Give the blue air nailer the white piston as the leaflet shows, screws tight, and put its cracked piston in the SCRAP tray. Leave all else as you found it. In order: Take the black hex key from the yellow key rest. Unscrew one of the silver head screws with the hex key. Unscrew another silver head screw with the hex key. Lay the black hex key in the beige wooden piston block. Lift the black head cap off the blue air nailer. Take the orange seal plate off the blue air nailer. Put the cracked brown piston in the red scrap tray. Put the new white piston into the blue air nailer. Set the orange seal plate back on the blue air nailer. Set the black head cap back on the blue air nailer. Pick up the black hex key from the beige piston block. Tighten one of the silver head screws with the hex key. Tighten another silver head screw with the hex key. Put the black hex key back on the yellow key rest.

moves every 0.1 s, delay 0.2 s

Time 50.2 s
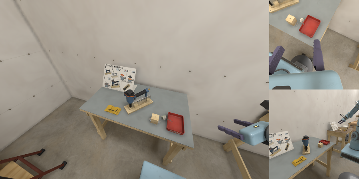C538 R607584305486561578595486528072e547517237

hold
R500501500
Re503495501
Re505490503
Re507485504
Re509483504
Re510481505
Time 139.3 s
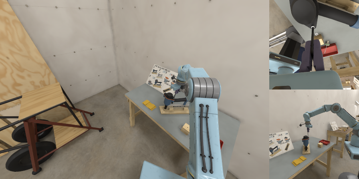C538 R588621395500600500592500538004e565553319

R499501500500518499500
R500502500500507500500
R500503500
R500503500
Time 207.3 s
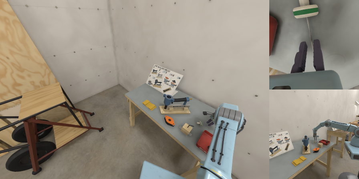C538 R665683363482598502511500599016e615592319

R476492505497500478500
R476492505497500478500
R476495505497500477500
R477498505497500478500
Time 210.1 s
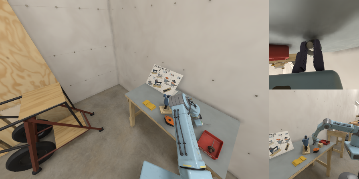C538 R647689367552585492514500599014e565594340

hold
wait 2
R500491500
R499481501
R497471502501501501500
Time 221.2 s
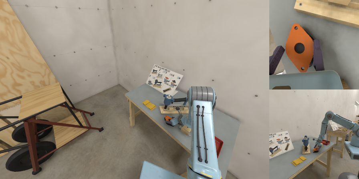C538 R588683375467572562588500547072e578571329

R500500500500500500490
R500500500500500500490
R500500500500500500490
hold
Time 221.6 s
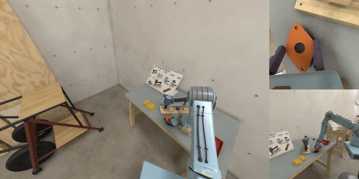C538 R588683375467572561588500548067e578571329

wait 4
R500497500
R500493500
R500486500
R500480500
R500472502
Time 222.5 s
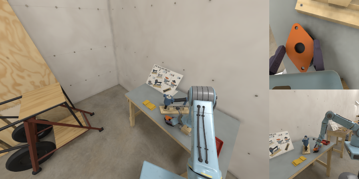C538 R588681375467572561588500548067e578570328

R499468504500498500500
R499461508499496500500
R498456511500495501500
R498453513500495500500
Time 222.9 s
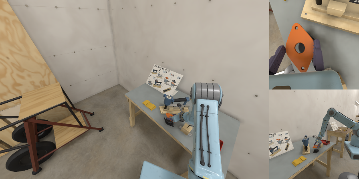C538 R588670376466572561587500549067e576561323

R498452514500494500500
R497452515500494500500
R497455518500494500500
R496463522500494500500
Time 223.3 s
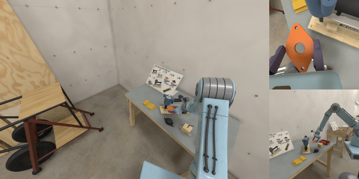C538 R587650381461572558583500556067e573549314

R496473525500495500500
R497484524500496501500
R497493520e496509510
R498498512501499500500
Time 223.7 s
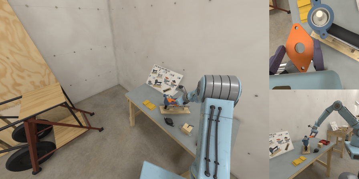C538 R585633391456572554578500563067e570547312

hold
hold
hold
R501500508
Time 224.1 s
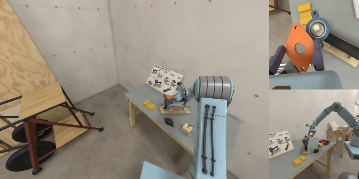C538 R584632395455572553577500564067e569548314

R502500517
R502501525
R502501528
R503503526
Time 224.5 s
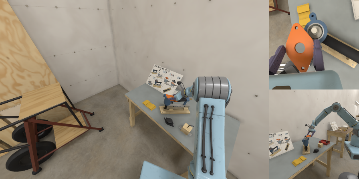C538 R585632399455572553577500564067e569550316

R502505520
R501508511
R500511504
R500513501
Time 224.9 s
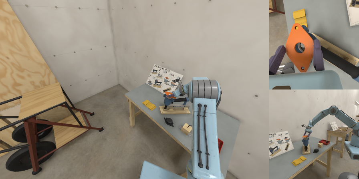C538 R586633410455572553577500564067e570559323

R500513500
R500509500
R500504500500499500500
R500503500
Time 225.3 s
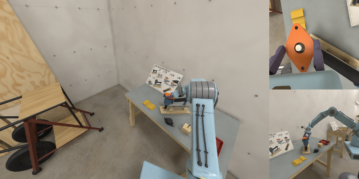C538 R586638411455572553577500564067e571561324

R500503500
hold
hold
hold
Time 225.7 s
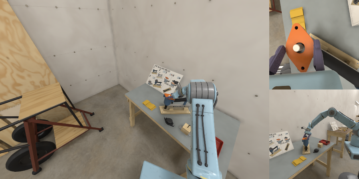C538 R586640411455572553576500565067e571562325

R500500500500500500510
hold
hold
hold
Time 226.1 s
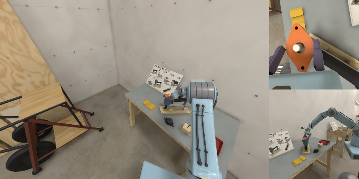C538 R586640411455572553576500565072e571562325

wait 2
R500492500
R501483498500501500494
R500483484500502500500
R498490468500503500500
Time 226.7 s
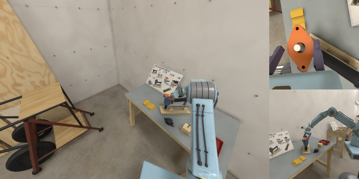C538 R586638411455572553576500565072e571561324

R497497455500504500500
R496505448499505500500
R498518451499506500500
R500531457500507500500e501493492
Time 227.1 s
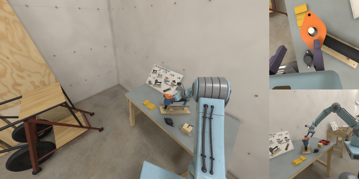C538 R585634396458571556580500561066e570550316

R503542469500506500500
R504550478499506500500
R505553486499506500500
R505553490500505500500
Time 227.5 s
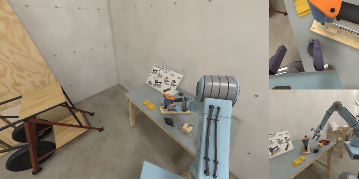C538 R586649380463571559585500553066e570546312

R505548493500504500500
R504541494500504500500
R502532496
R501523498
